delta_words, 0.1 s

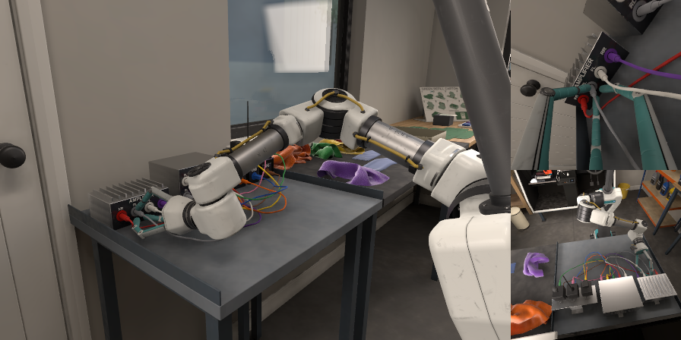R -282 331 798, -75 26 61, 20 97 -16, 18, tips 0 -18 200, 12 8 199, -12 8 199. Base. Camera 357, 0 26 97, 100 0 0

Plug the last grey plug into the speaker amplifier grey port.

R up 2 tipaway 0 open 6t500501500i503501500m493503501 B500500500
